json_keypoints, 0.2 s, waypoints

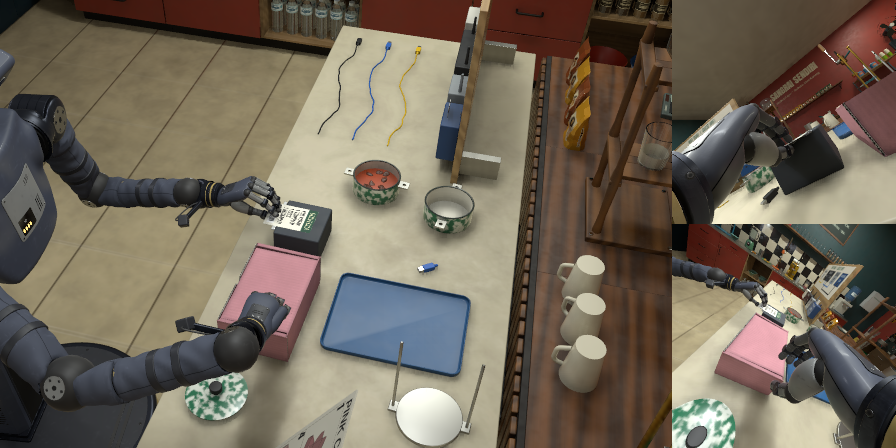R 632 -197 158, -5 35 -93, 21 92 34, 36, tips 15 21 124, 21 72 125, 4 72 125, -12 73 122, -28 75 109. L 597 198 77, 88 -16 -45, -45 8 -89, 2, tips 15 -39 125, 21 -57 125, 3 -57 126, -13 -54 122, -28 -54 109. Base. Camera 834 -1074 1280, -5 72 -69, 100 9 3
{"right": {"points": [638.2, -239.4, 270.4, 626.4, -222.5, 148.9, 638.4, -171.4, 167.7], "thumb": [14.9, 21.3, 124.4], "index": [20.9, 71.8, 125.3], "middle": [3.9, 72.3, 125.1], "ring": [-12.4, 72.8, 121.8], "little": [-27.7, 75.1, 109.2]}, "left": {"points": [491.7, 217.0, 131.1, 591.8, 198.7, 66.5, 601.9, 196.8, 86.5], "thumb": [15.2, -39.4, 125.0], "index": [21.2, -57.0, 125.2], "middle": [3.4, -56.7, 125.8], "ring": [-12.5, -54.1, 122.3], "little": [-27.9, -53.6, 109.5]}, "base": [0.0, 0.0, 0.000]}

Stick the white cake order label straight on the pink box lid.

{"right": {"points": [638.7, -239.3, 270.1, 626.9, -222.5, 148.7, 638.9, -171.3, 167.4], "thumb": [15.5, 21.2, 124.6], "index": [20.9, 72.0, 125.4], "ring": [-12.4, 72.4, 121.9], "little": [-27.7, 74.9, 109.2]}, "left": {"points": [492.6, 217.2, 130.1, 593.0, 198.8, 66.2, 602.2, 197.1, 84.4], "thumb": [16.2, -46.4, 122.0], "index": [20.2, -52.0, 124.2], "middle": [4.4, -52.5, 124.8], "ring": [-12.5, -51.7, 121.4], "little": [-27.9, -52.0, 109.5]}, "base": [0.1, 0.0, 0.000]}
